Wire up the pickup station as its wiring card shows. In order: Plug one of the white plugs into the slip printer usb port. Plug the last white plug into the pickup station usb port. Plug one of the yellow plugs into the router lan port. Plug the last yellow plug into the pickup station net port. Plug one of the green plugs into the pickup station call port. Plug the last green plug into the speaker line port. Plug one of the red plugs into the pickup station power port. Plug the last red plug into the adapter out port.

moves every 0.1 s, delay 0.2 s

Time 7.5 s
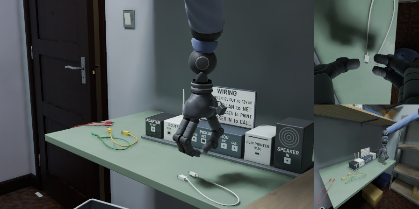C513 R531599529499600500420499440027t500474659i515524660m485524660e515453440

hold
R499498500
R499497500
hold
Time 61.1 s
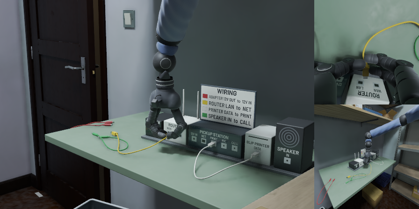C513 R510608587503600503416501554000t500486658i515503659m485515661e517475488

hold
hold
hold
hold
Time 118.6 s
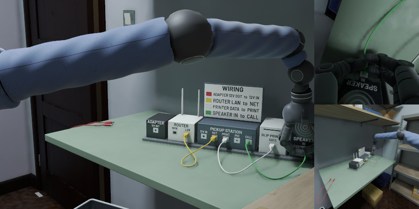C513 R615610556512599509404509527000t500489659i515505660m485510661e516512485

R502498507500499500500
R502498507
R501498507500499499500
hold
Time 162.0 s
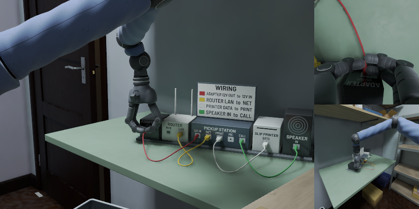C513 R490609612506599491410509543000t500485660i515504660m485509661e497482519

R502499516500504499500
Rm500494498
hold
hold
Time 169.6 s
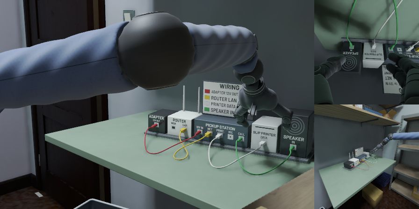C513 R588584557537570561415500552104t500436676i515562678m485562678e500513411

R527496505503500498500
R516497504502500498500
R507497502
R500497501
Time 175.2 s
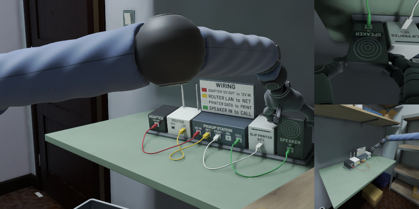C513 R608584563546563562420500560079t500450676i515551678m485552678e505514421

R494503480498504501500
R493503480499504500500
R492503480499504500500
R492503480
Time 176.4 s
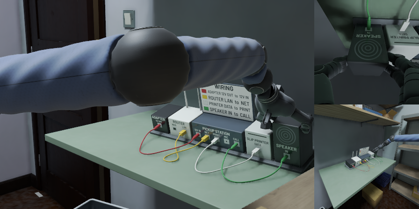C513 R600584545554564555428500570079t500451676i515552678m485553678e497519404

R496502490499501500500
hold
hold
hold
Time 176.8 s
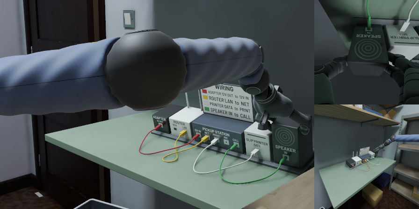C513 R599584543555563555430500571079t500451676i515552678m485553678e496520402

hold
hold
hold
hold
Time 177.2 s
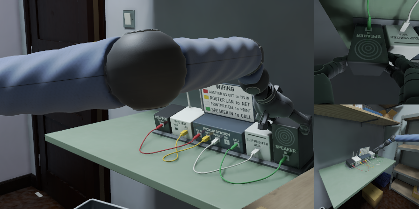C513 R599584543555564554430500571079t500451676i515552678m485553678e496520403

hold
hold
hold
hold
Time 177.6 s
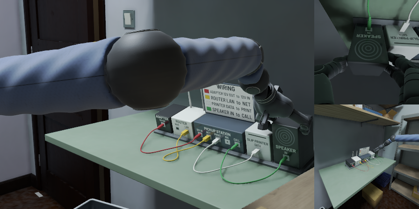C513 R599584543555564554430500571079t500451676i515552678m485552678e496519403

hold
hold
R497502495
hold
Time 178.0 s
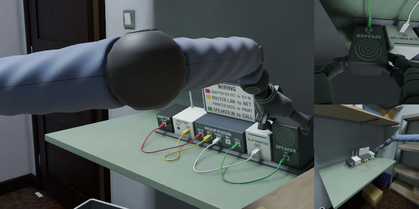C513 R599584543555564554430500572079t500451676i515552678m485552678e496519403

hold
hold
hold
hold
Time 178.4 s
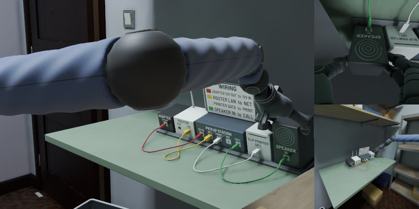C513 R599584543555564554430500572079t500451676i515552678m485552678e496519403

hold
hold
hold
hold
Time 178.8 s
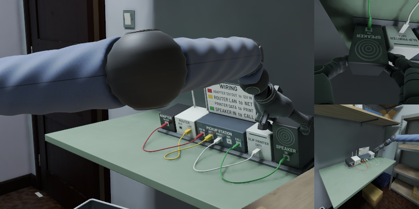C513 R599584543555564554430500572079t500451676i515552678m485552678e496519403

hold
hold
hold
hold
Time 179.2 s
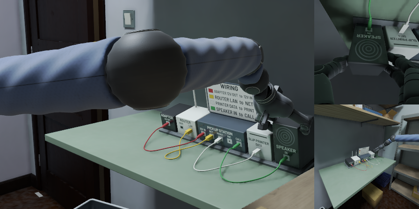C513 R599584543556564554430500572079t500451676i515552678m485552678e496519403

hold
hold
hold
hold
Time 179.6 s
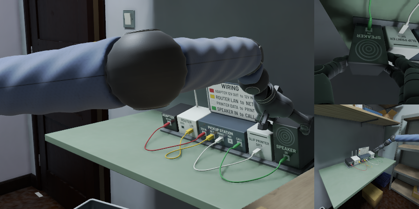C513 R599584543556564554430500572079t500451676i515553678m485552678e496519403

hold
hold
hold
R497502496
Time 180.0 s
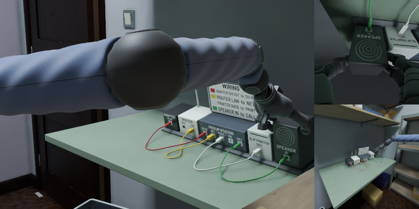C513 R599584543556564554431500572079t500451676i515553678m485552678e496519403

R498502497500499500500
R499502499501500499500
R500502500502500498500
R500502501502500498500m500478497
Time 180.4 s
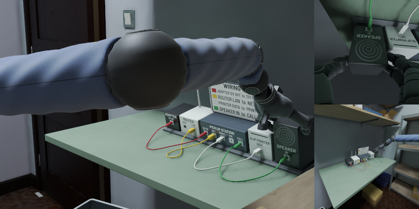C513 R599584543557563553431500573079t500451676i515553678m485552678e496519403

R500502501502501497500
R500502501503502497500
R499501501503502497500
R498500502502502496500
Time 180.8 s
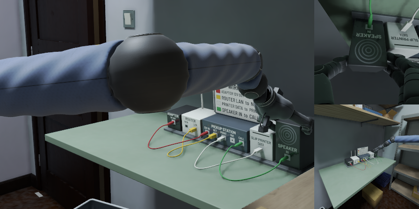C513 R601585545560559554433500574079t500450676i515552678m485551678e497521403

R498499502502502496500e500502499
R499499502
R500498502501501498500
hold
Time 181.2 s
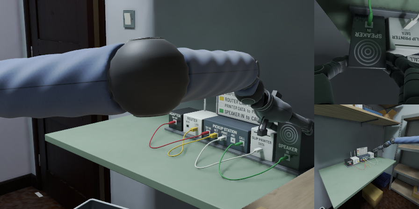C513 R602585546564554555435500576079t500449676i515551678m485551678e497522403

hold
hold
R498497500
R498496499
R497495499
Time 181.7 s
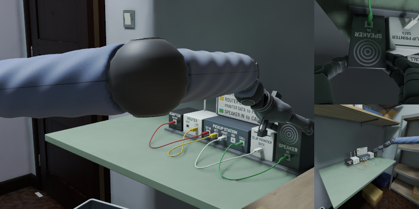C513 R602585546564553555435500576079t500449676i515551678m485550678e497522403

R496495499
R494495498500502499500
R492494497
R491495497500502499500t500526496i500478498
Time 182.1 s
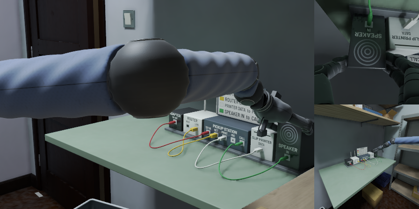C513 R602585546565553554435500576079t500449676i515550678m485550678e497522402

R492495497
hold
hold
R496495499
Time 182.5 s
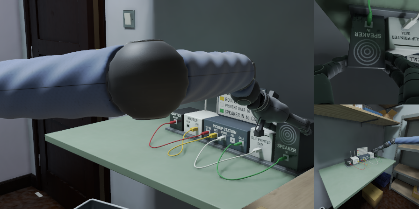C513 R600585546565553554436500577079t500448676i515550678m485549678e496523402

hold
R496494499
R496493499
R495492498501501500500
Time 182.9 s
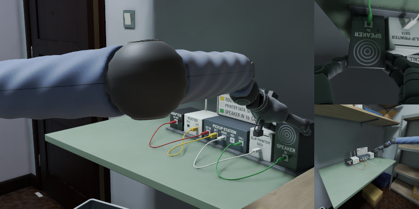C513 R600585545566553553437500578079t500448676i515550678m485549678e496523401

R493492498
R492492497500501499500
R490492497
R490492497500501499500
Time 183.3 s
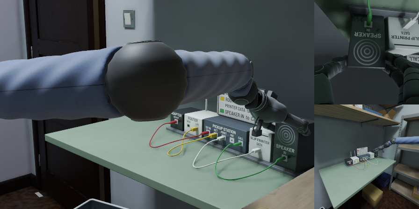C513 R599585545566554552438500578079t500448676i515550678m485549678e495523401

R491492497
R493492498t500528495i500480497
R494492499501500499500
hold
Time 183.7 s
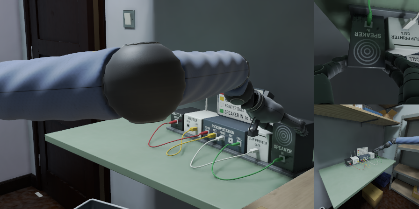C513 R597585543567554551439500579079t500448676i515550678m485549678e495523399

hold
R496492500500501499500
R495492499500502499500
R493492498500502499500
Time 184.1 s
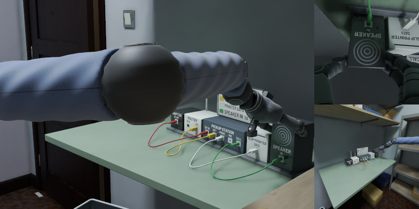C513 R596585543568554550440500580079t500448676i515550678m485549678e495523399

R491493497500502499500
R489493496501503499500
R488494495
R488495496500502500500
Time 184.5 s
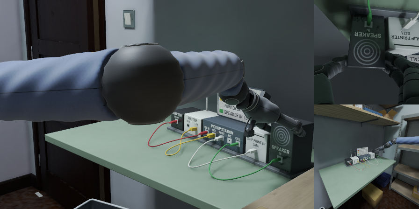C513 R594585542569553548443500582079t500448676i515550678m485549678e494524398

R489496496500503500500e499498499
R491498497
R492499498
R493500498500501500500
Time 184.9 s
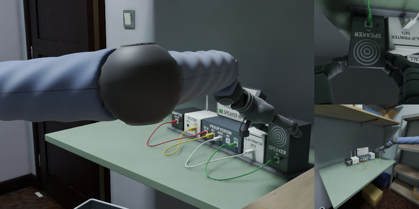C513 R592585541571553547445500583079t500448676i515549678m485549678e494523398

hold
hold
hold
hold
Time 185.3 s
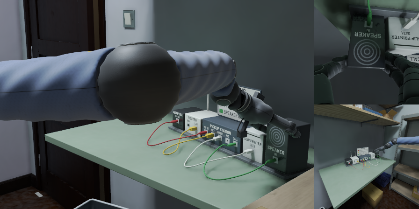C513 R591585541571553546446500584079t500448676i515550678m485549678e494523398

hold
Rt500524497i500483498m500483498
Rt500510499i500493499m500493499
Rt500499500i500501500m500501500
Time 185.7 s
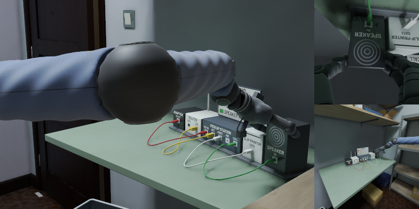C513 R591585541572553546446500584079t500448676i515550678m485549678e494523398

Rt500498500i500502500m500502500
Rt500497500i500502500m500503500
R498499499t500496500i500503500m500503500
Rt500490500i500510500m500510500
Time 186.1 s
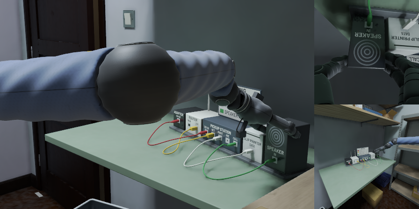C513 R591585540571553546446500584084t500445676i515552678m485552678e493523397

Rt500487500i500514500m500514500
Rt500490500
hold
hold
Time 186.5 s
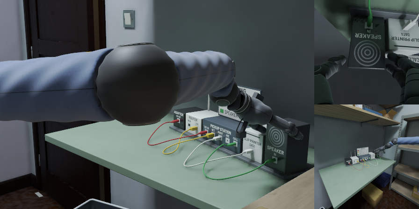C513 R591586540571553546446500584108t500433676i515565679m485564678e493524397

hold
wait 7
R494497498
R488496494
R479494489500500501500
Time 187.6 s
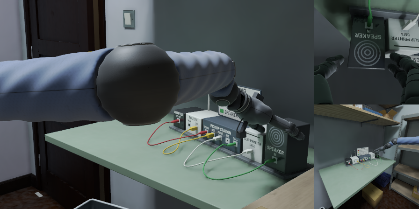C513 R590585540571553546446500584112t500432676i515567678m485566678e493524397

R471493486
R464493497499499501500
R458496515498498502500e501492503
R457499533497497503500e512480521
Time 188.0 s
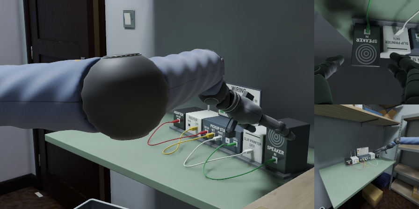C513 R578583536570554546445500583112t500432676i515567678m485566678e489527390

R458501544497496504500e519475534
R459502549497496504500e521474540
R461501549498497503500e521475544
R462500550498497502500e521475550
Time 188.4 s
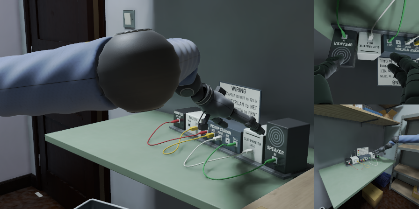C513 R562584550566558548441500581112t500432676i515567678m485566678e494519399

R463500551498496502500e519476553
R464500553498496503500e517476556
R465500553498497503500e515478558
R466500552498497502500e512479559
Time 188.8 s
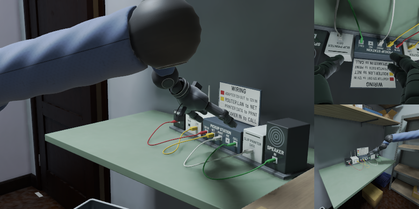C513 R546585573561562549437500578112t500432676i515567678m485566678e503507422

R466500552498497502500e509481560
R466499552499497502500e505482560
R466500552499497502500e503486560
R465500553498496502500e501490561
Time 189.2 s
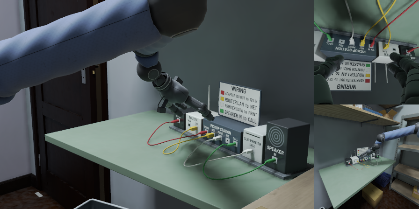C513 R529586599557565550434500575112t500432676i515567678m485566678e509493457

R466500553498496501500e498491560
R466500552499497501500e495492559
R466499553499497502500e493494558
R468500553498497502500e492497556
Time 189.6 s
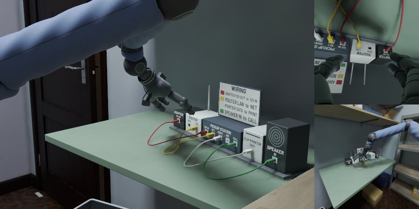C513 R515587623553568551430500572112t500432676i515567678m485566678e507487486

R472500552498497502500e490500554
R481500554498496502500e491504547
R493500554498496502500e492508542
R508500548498497502500e495511533
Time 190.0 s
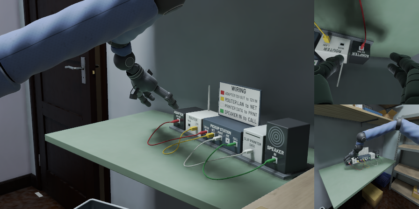C513 R503588647548572551427500568112t500432676i515567678m485566678e502486511

R521499542498497502500e497513526
R531498534498497502500e500514517
R536498527499498502500e502515512
R538498524499498501500e502515511
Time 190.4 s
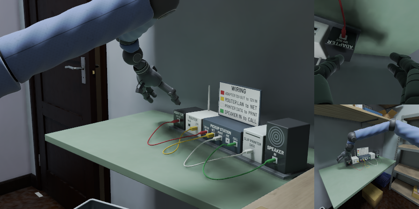C513 R509588665544575550424501565112t500432676i515567678m485567678e500488522

R539498522498498501500e500514514
R537501520497499502500e498514517
R534505519496499504500e496515523
R525511513493499506500
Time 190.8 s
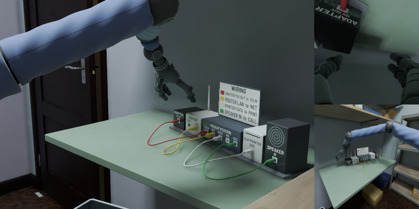C513 R526589676540578548423500563112t500432676i515567678m485566678e499493529

R514517506490500508500
R505521501488500508500
R502520500488500508500
R501517500490500507500
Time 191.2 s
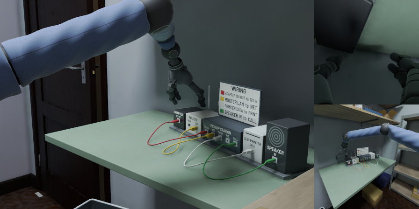C513 R535596680530588537422500563112t500432676i515567678m485566678e496498540

R501513500492500506500
R500507500495501504500
hold
hold
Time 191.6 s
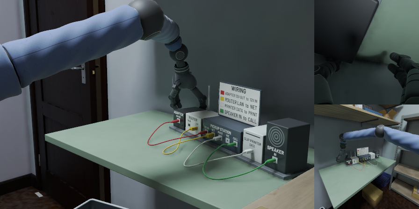C513 R536603680520595525422500562112t500432676i515567678m485566678e490504553

Rt500501500
hold
hold
R497502499499500501500
R495504498498500501500
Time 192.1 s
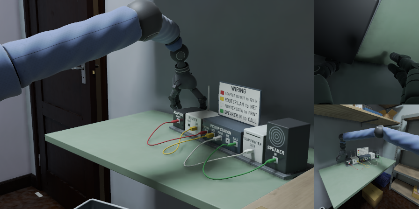C513 R536604680519595524422500562112t500432676i515567678m485566678e489505555

R493504497498500501500
R490502496t500501501
R488502494
R485501493t500503501
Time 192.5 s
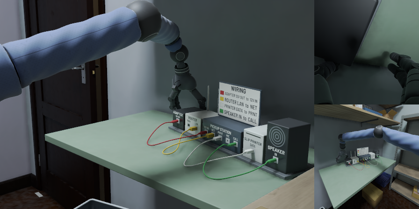C513 R535605679518596521421501561113t500431676i515567678m485566678e488505556

R483501492e505500494
R482501492t500506501e505499493
R483501493
R486501494t500507501
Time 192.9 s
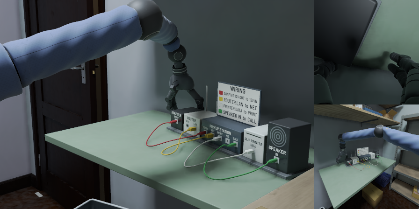C513 R531605678517596521419501559115t500429676i515567678m485566678e489502554

R489502496t500507501
Rt500508501
hold
hold
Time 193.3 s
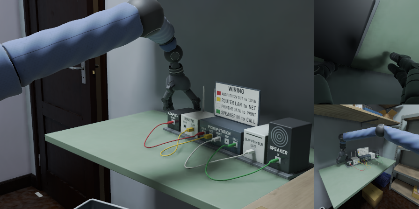C513 R528605676517596521419501559114t500430676i515567678m485566678e489502552

Rt500507501
hold
R491501497
R486500494
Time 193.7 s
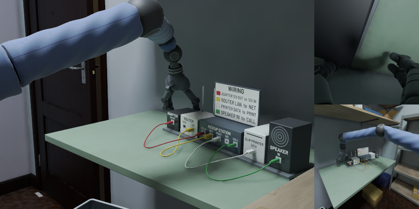C513 R528605676517596521420501560112t500431676i515567678m485566678e489502552

R480500491501503500500t500507502
R477500489
R476500488502503500500
R476500488t500507501
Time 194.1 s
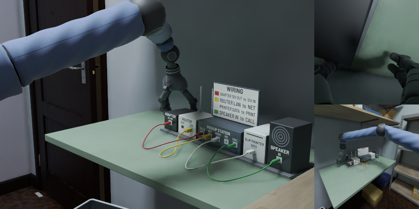C513 R523605673517596521419501558112t500432677i515567678m485566678e491500549

R476500487501504500500
R476501487501504500500
R477501487501503500500
R477501486t500506500e506499489
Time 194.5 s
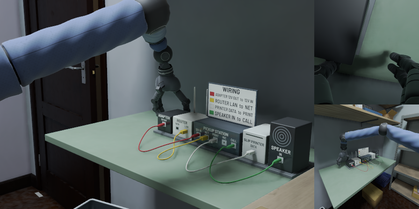C513 R516605669516596521418501557111t500433677i515567678m485566678e493499545

R477501486501504500500e505498489
R477501485502504500500t500505500
R478501484502503500500t500504500
R479501484501503500500
